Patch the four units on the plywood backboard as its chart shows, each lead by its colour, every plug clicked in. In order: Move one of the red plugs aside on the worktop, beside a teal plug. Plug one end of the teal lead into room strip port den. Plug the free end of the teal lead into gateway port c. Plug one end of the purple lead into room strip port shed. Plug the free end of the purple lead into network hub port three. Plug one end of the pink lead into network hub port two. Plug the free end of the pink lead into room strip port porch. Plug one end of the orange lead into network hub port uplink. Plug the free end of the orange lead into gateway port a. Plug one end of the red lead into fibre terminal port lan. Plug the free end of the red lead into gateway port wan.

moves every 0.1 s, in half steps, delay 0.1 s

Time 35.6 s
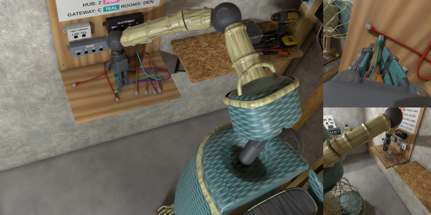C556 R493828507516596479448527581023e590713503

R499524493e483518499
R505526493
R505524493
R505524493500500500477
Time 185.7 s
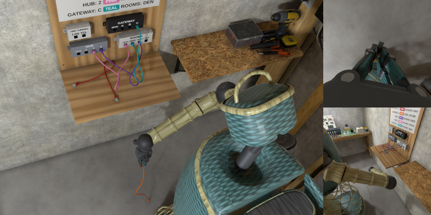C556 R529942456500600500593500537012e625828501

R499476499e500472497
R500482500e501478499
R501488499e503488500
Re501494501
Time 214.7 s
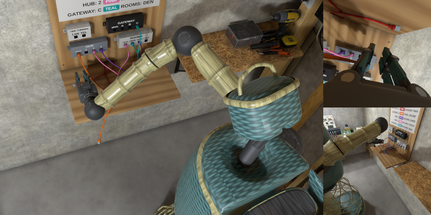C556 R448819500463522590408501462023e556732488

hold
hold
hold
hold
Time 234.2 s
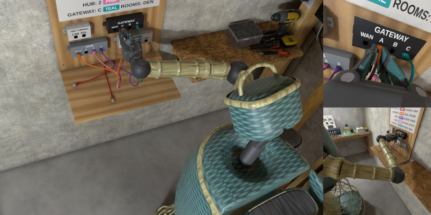C556 R492784541463508593593499537012e630801511

R499500501
R503500495
hold
R502500493
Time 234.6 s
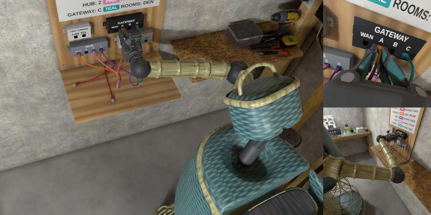C556 R492784541463509593593499537012e630800512

hold
hold
R503502492504496502500
R505502490508494503500
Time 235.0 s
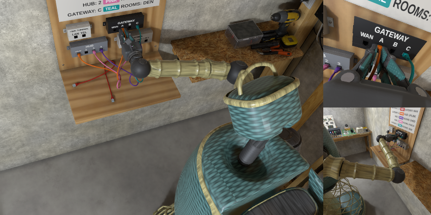C556 R492784541463509592593500537012e630800512

R505500488496502498500
R504496486483510493500
R504498486492506497500
R503500489507498502500
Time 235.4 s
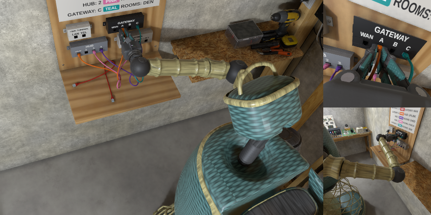C556 R493784541465514593594499535012e629800512

R505500490508496503500
R505500490
hold
hold
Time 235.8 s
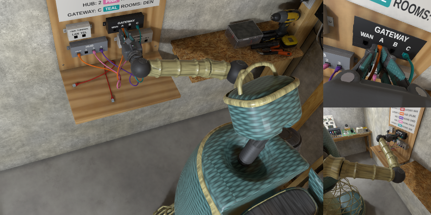C556 R493784541463511592593499537012e630800512

R503500489501500501511
hold
hold
hold
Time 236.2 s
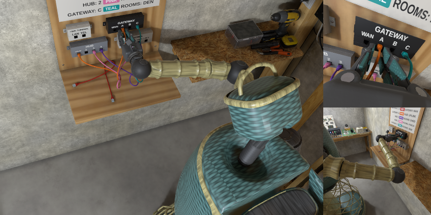C556 R493784539463510592593499537023e630800512

R501500499
R503496492e500508497
R505486485
R505474482
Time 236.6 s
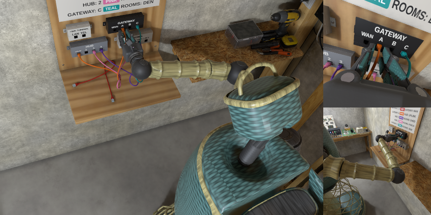C556 R494784538463510592593499537023e630801511

R508464479
R511464474
R515468465
R517474456
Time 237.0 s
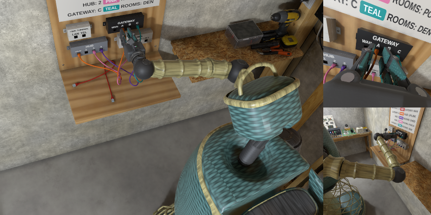C556 R496777533463510592593499537023e630799512

R518484451
R518496451
R515502465
R507502483
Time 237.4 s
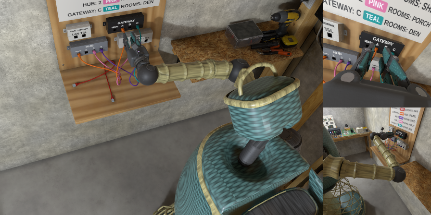C556 R500774523463510592593499538023e630798513

hold
hold
hold
R486494478496498493500e477500499
R469490453490494482500
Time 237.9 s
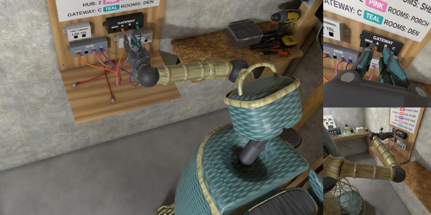C556 R500774522463510592593499537023e630798512

R453488429484490474500
R442492417483486466500
R429502421483482457500
R417516432486480448500e397462484
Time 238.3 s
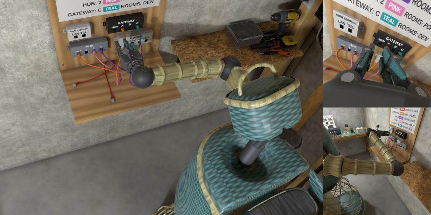C556 R491772508460526588589487545023e616793512

R410530444489478443500e399462480
R408542457491476439500e405458478
R407548465491472439500e409458474
R407548468491468441500e415460471
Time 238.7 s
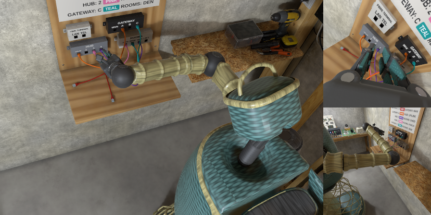C556 R472779496463550578568457560023e594785508

R408552469491464441500e417460467
R411554475488462441500e421468463
R421562487485462441500
R433570501482462438500
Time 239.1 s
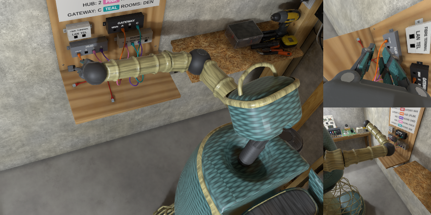C556 R454789491471568567533441574023e575776501

R447576515479462438500
R460582528476464441500e439492456
R474584537472466442500e440486454
R486584545472468445500e439476453
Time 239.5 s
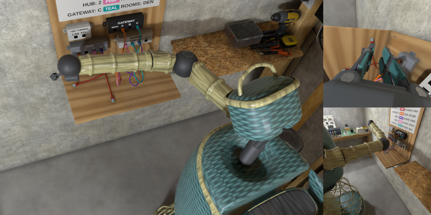C556 R440804492491586550483449585023e559771492

R503570548473476455500
R519558545476486468500
R530540540483494478500
R532526533489500485500e504498502
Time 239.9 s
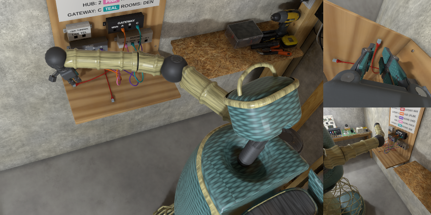C556 R439822502520594529451484585023e549769483

R522514518
hold
hold
hold
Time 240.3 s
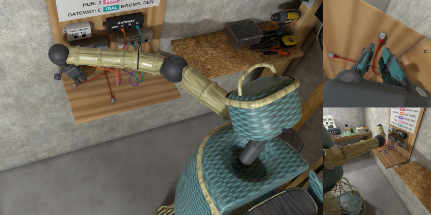C556 R444826506526593525450491586023e549769483

R490512501493498495500
R483526502488498492500
R487530501489498494500
R496528501495498497500
